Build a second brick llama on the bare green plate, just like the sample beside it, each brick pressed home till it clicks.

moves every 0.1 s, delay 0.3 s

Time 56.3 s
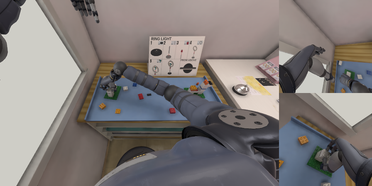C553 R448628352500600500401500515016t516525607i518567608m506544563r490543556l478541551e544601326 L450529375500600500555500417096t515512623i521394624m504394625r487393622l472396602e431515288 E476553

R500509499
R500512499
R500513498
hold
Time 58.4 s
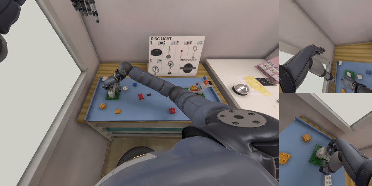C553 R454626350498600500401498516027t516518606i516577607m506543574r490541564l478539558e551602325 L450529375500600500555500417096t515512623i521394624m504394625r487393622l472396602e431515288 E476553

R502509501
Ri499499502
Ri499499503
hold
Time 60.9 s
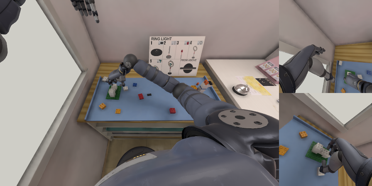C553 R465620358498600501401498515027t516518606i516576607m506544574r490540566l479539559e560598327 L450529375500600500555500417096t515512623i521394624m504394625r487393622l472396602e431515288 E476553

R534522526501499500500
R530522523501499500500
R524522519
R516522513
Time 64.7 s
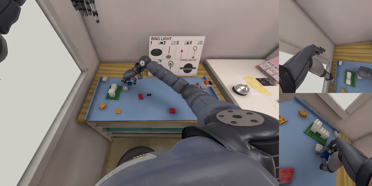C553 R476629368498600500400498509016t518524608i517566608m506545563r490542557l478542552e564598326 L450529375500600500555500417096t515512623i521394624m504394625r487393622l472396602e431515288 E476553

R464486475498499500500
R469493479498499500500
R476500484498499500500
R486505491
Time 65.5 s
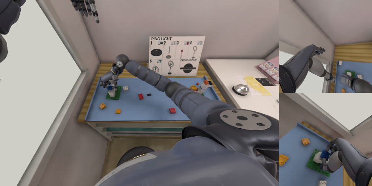C553 R450621351498600494400499506016t518524608i517566608m506545563r490542556l478542551e546598328 L451529375500600500555500417096t515512623i521394624m504394625r487393622l472396602e431515288 E476553

hold
hold
hold
hold
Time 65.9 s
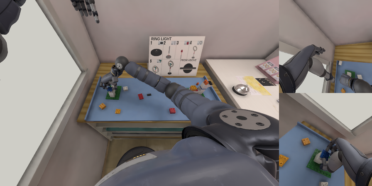C553 R450623351498600494400499506016t517524608i517566608m506545563r490543556l478542551e546598328 L450529375500600500555500417096t515512623i521394624m504394625r487393622l472396602e431515288 E476553

R501501501497498500500
R502503502495497501500
R502506501496498501500
R501508500
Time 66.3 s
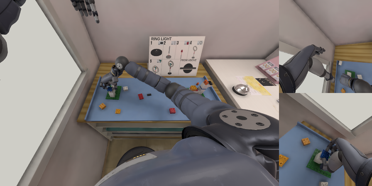C553 R450623351498600493400499506016t517524607i517566608m506545563r490543556l478542551e545598328 L450529375500600500555500417096t515512623i521394624m504394625r487393622l472396602e431515288 E476553

R500506500
R500503499
hold
hold
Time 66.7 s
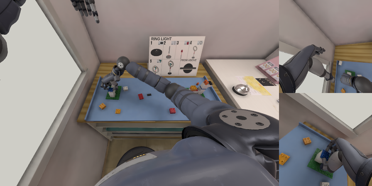C553 R450625351498599488400498503016t517524607i517566608m506545563r490543556l478542551e545599327 L450529375500600500555500417096t515512623i521394624m504394625r487393622l472396602e431515288 E476553

hold
R500501499t500512494i503485493
Rt500519491i504480489
Rt500520490i504479488
R500502499t501521489i504477487
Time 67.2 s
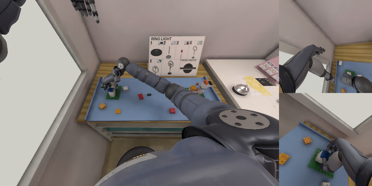C553 R450626351497599489400498504016t517525607i517566608m506545563r490543556l478542551e546599327 L450529375500600500555500417096t515512623i521394624m504394625r487393622l472396602e431515288 E476553

R500505499
R501508499
R501510499i504478488
R501511499
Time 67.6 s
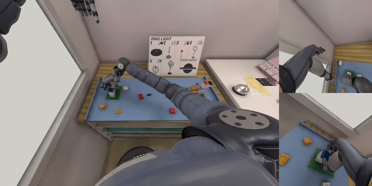C553 R450626351497599489400498504016t517525607i518566608m506545563r490543556l478542551e546599327 L450529375500600500555500417096t515512623i521394624m504394625r487393622l472396602e431515288 E476553

hold
hold
Rt503521491i505477487
hold
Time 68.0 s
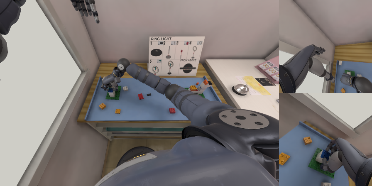C553 R450627351496599489400497504016t516525607i517567609m506545563r490543556l478542551e546600327 L450529375500600501555501417096t515512623i521394624m504394625r487393622l472396602e431515289 E476553

Rt502516493i504482491
R500507500t500506498i501493498
R500503500500500500500t499499500i499500500
R500502499t499498500i498502500
Rt499496500i499504500
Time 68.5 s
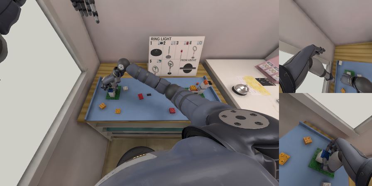C553 R450627351497599489400497504016t517525606i519567608m506545563r490543556l478542551e546600327 L450529375500600500555500417096t515512623i521394624m504394625r487393622l472396602e431515289 E476553

Rt499495501i499505500
R500498500t499493501i499508500m500499505r500498504l500499502
R500489500t500496500i499506499m500498507l501498506
R503481502500499500500i500503499m500498507r500498507l500499504
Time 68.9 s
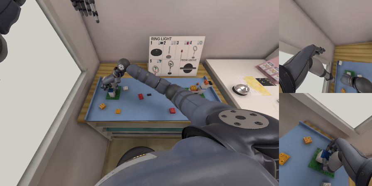C553 R451627350497599489400497503020t516522606i517570609m506545563r490543556l478542551e546600326 L450529375500600500555500417096t515512623i521394624m504394625r487393622l472396602e431515288 E476553

R515483510502495499500m500500506r500500504
R529491519504491499500m500501504r500500502l500500502
R538503526506489499500m500501503r500500502
R541514528506489499500
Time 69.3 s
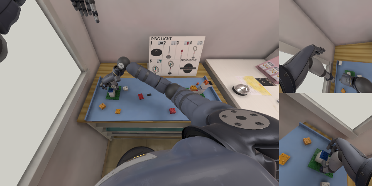C553 R452622351497599490400497502027t516517607i516576608m506542570r490541561l478540556e547597328 L451529375500600500555500417096t515512623i521394624m504394625r487393622l472396602e431515288 E476553

R534525523505490499500r500500502l500500502
R525531516503492499500r500500502
R514532509
R505529504501498500500l501499501
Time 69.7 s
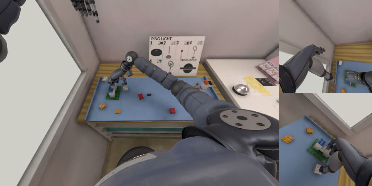C553 R467625362499600498401499487027t516517607i516576608m506543574r490541564l478540558e556596329 L450529375500600500555500417096t515512623i521394624m504394625r487393622l472396602e431515288 E476553

R501522500
R500514499
R500507500
R499503500
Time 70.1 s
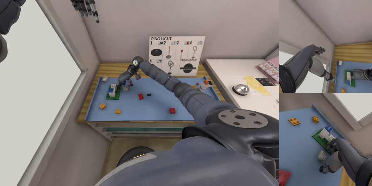C553 R473638366500600500402500480027t516517607i516576608m506543574r490541566l479539559e558599326 L450529375500600500555500417096t515512623i521394624m504394625r487393622l472396602e431515288 E476553

hold
hold
hold
Rt501505500i501495500
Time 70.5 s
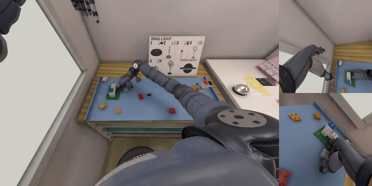C553 R473641366500600500402500480027t516517607i516576608m506543574r490541566l479539560e558600326 L450529375500600500555500417096t515512623i521394624m504394625r487393622l472396602e431515288 E476553

R500498500
Ri501495500
Rt500502500i500495500
Ri500495500
Rt500498500i500495500
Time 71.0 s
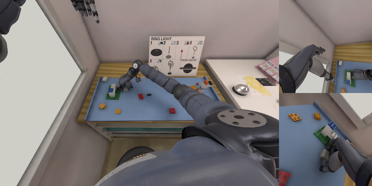C553 R473640366500600500402500480021t517521607i517572608m506543574r490541566l479539560e558600326 L450529375500600500555500417096t515512623i521394624m504394625r487393622l472396602e431515288 E476553

Rt500496500i501495500
Rt500502499i500498499
Rt501507499i501496498m500500498r500500498l500500498
R500499500t501511497i501494496m500500497r500500497
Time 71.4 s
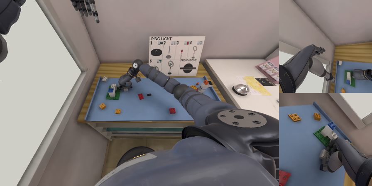C553 R473640366500600500402500480019t517521607i517567608m506543574r490541566l479539560e558600326 L450529375500600500555500417096t515512623i521394624m504394625r487393622l472396602e431515288 E476553

R500491499i501492496m500500497l501500497
R499481498t500509497i501490496m500500497r500500497
R493470495500502500500i502489496m500500497r500500497l501501497
R485464490500505500500m500500497
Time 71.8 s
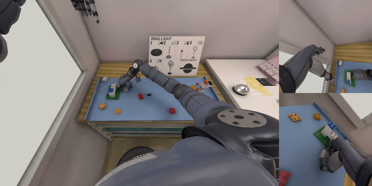C553 R473640366500600500402500480016t517524606i518566607m506544572r490541564l479539558e558599326 L450529375500600500555500417096t515512623i521394624m504394625r487393622l472396602e431515288 E476553

R475464484500508500500i502490496m500500497r500500497l500500498
R468468478500509500500m500500497l500500498
R467474477500510500500m500500497r499501497l500500498
R469481478500509500500
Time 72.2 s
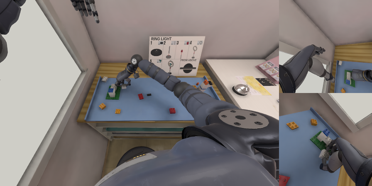C553 R468627363500600500401500485015t517525607i517567608m506544568r490541560l479540555e556596329 L450529375500600500555500417096t515512623i521394624m504394625r487393622l472396602e431515288 E476553

R474491482500508500500m500501498l500501498
R479500486500506500500
R488506492500504500500m500501498r500501499
R496508497
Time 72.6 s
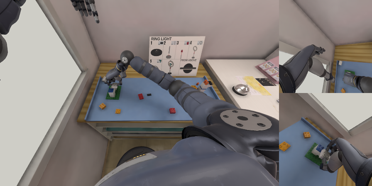C553 R455617354500600500400500499015t517525607i518567608m506544565r490541558l479540553e548595329 L450529375500600500555500417096t515512623i521394624m504394625r487393622l472396602e431515288 E476553

R500507500r500501499l500501499
R500504500
hold
hold
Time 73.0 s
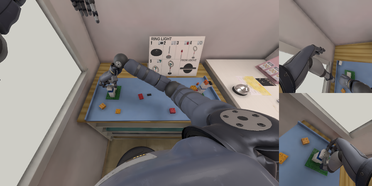C553 R451619351500600500400500504016t517525607i518567608m506545563r490542557l479541551e546597328 L451529375500600500555500417096t515512623i521394624m504394625r487393622l472396602e431515288 E476553

R500500500
hold
hold
hold
R500501501
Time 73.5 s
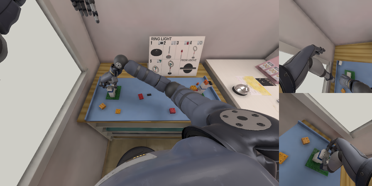C553 R450620351500600500400500504016t517525607i518567608m506545563r490542556l478542551e545597328 L450529375500600500555500417096t515512623i521394624m504394625r487393622l472396602e431515288 E476553

R500503501
R500505500
R500504500
R500503500
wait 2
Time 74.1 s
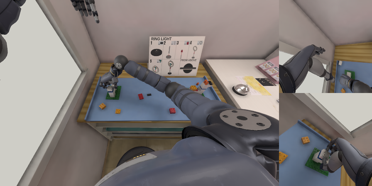C553 R450621351500600500400500504016t517525607i518567608m506545563r490542556l478542551e546597328 L450529375500600500555500417096t515512623i521394624m504394625r487393622l472396602e431515288 E476553

hold
R500504500t500513495i503484492m500500501l500500501
R501507500t500519492i504479488
R501510499t500520491r500501500
R501510499t501521491i504478488
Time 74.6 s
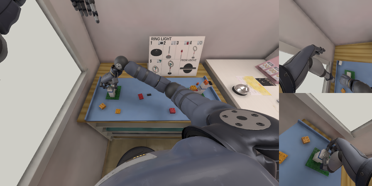C553 R450622351500600500400500504016t517525607i518567608m506545563r490542556l478542551e546598328 L450529375500600500555500417096t515512623i521394624m504394625r487393622l472396602e431515288 E476553

R501510500m500500499l501500500
hold
hold
R500506500t500511496i502488495
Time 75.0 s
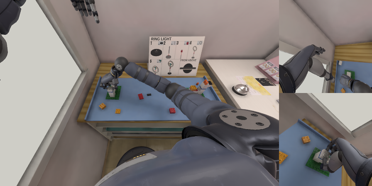C553 R450623351499600501400499504016t517525606i517567608m506545563r490543556l478542551e546598328 L450529375500600500555500417096t515512623i521394624m504394625r487393622l472396602e431515289 E476553

R500503500500500500500t500501500i500499500m500500501l499500500
R500502500t500498500i500501500
Rt500497500i500503500
Rt499495501i499504500
R500500500t498493501i499509500m500499503r500499502l501499502
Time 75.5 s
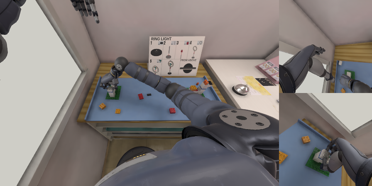C553 R450623351499600501400499504017t517525606i517568608m506545563r490543556l477542551e546598327 L450529375500600500555500417096t515512623i521394624m504394625r487393622l472396602e431515288 E476553

R500492500t499496500i499507500m500499506r500498506l501499503
R499483502t500498499m500499507r500499504l501498505
R495478511502502500500i500500499m500500506r500497504l501500503
R491479521504504500500m500500505r500498504l500501503
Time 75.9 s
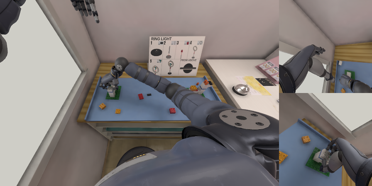C553 R450622351499600501400499504027t515518607i516576608m506544566r490542559l478541553e546598327 L450529375500600500555500417096t515512623i521394624m504394625r487393622l472396602e431515288 E476553

R487491533506505499500r500499505l500500502
R484505541508506499500
R483515544508507499500m500500501
R483519543508507499500l501500501
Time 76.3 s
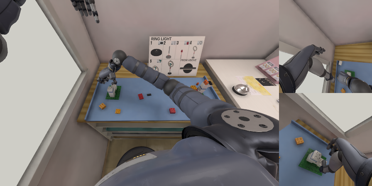C553 R447615360500600506400500508027t516518606i516576607m506544573r490540564l478541557e541593331 L450529375500600500555500417096t515512623i521394624m504394625r487393622l472396602e431515288 E476553

R483521542508506499500
R484522540508506499500
R486523535507506499500l500499501
R488523529506505499500
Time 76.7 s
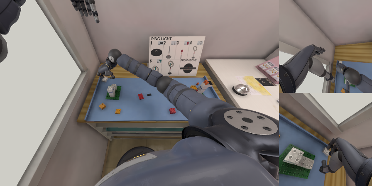C553 R440622378503599516402500518027t516518606i516576607m506543574r490540566l479540558e531589331 L450529375500600500555500417096t515512623i521394624m504394625r487393622l472396602e431515288 E476553

R492522520505503499500
R495521513504502500500
R498517506502501500500
R500512501
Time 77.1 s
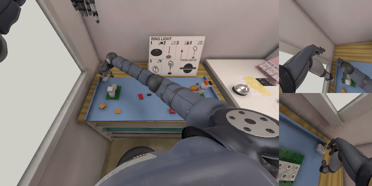C553 R435631391506597523403500525027t516518606i516576607m506544574r490540566l478539559e520585329 L450529375500600500555500417096t515512623i521394624m504394625r487393622l472396602e431515288 E476553

R500506500
R500504500
hold
hold
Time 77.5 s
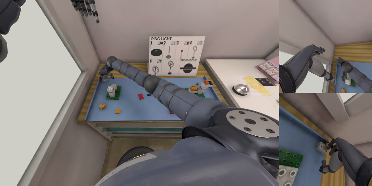C553 R435637393507597525403500526027t516518606i516576607m506544574r490540566l478539559e517586328 L450529375500600500555500417096t515512623i521394624m504394625r487393622l472396602e431515288 E476553

hold
R501501500
R501503499
R503503498
R506501498
R512501498i500500501
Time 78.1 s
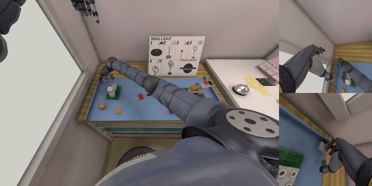C553 R435637393507597525403500526027t516518606i516576607m506544574r490540566l478539559e517586328 L450529375500600500555500417096t515512623i521394624m504394625r487393622l472396602e431515288 E476553

R516502497
R518503496e523508504
R517503496
R513502497
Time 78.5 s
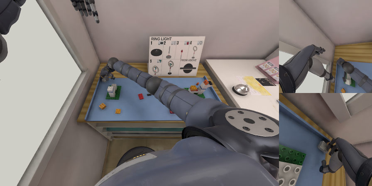C553 R437637392506597525403499525027t516518606i516576607m506544574r490540566l478539559e521588328 L450529375500600500555500417096t515512623i521394624m504394625r487393622l472396602e431515288 E476553

R508499498
R504498498
R501497499
R500494500
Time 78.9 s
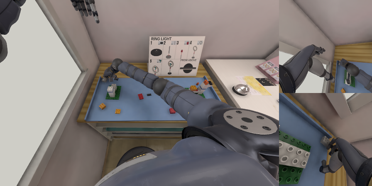C553 R444638390506597525403500526027t516518606i516576608m506544574r490540566l478539559e530591329 L450530375500600500555500417096t515512623i521394624m504394625r487393622l472396602e431515288 E476553

R500490500
R500488500
R500488500
hold
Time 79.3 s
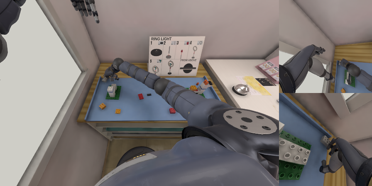C553 R444636390507597525403500526027t516518606i516576608m506544574r490540566l478539559e531591330 L450529375500600500555500417096t515512623i521394624m504394625r487393622l472396602e431515288 E476553

hold
hold
R499490500
R497483500
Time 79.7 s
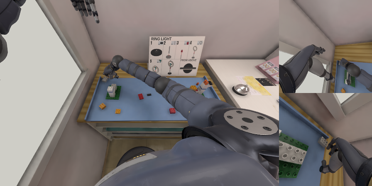C553 R444633390507597525403500526027t516518606i516576608m506544574r490540566l478539559e531590330 L450529375500600500555500417096t515512623i521394624m504394625r487393622l472396602e431515288 E476553

R486488503
R475501505
R476512506
R484519504
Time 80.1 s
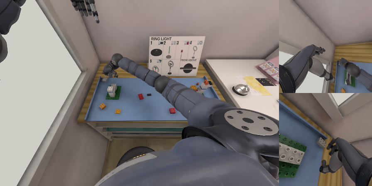C553 R444629390507597525403500526027t516518606i516576608m506544574r490540566l478539559e531588331 L450529375500600500555500417096t515512623i521394624m504394625r487393622l472396602e431515288 E476553

R493518502
R499512501
R501506500
R500503499
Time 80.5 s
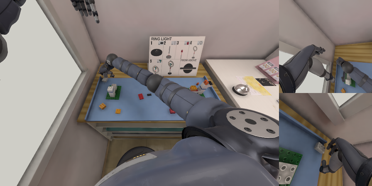C553 R435634392507597525403500526027t516518606i516576608m506544574r490540566l478539559e519585328 L450530375500600500555500417096t515512623i521394624m504394625r487393622l472396602e432515288 E476553

hold
hold
hold
hold
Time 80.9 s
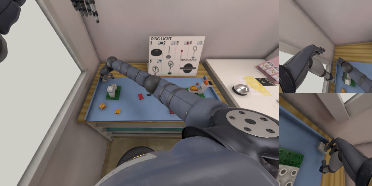C553 R435636392507597525403500526027t516518606i516576608m506544574r490540566l478539559e518586328 L450529375500600500555500417096t515512623i521394624m504394625r487393622l472396602e431515288 E476553

R501503501
R501505501
R503504499
R507502498
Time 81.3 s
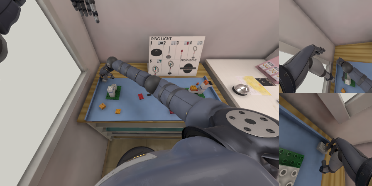C553 R435637393507597525403500526027t516518606i516576608m506544574r490540566l478539559e518586328 L450529375500600500555500417096t515512623i521394624m504394625r487393622l472396602e431515288 E476553

R511502498
R514502497i500499500
R514503497
R511503499
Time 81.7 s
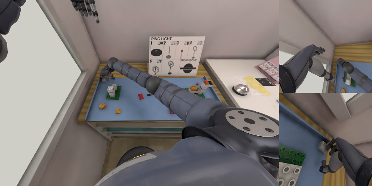C553 R437637392506597526403499525028t516518606i516577608m506544574r490540566l478539559e521588328 L451529375500600500555500417096t515512623i521394624m504394625r487393622l472396602e431515288 E476553

R506502500i500498500
R502499500i500499500
R499493499
R500489499
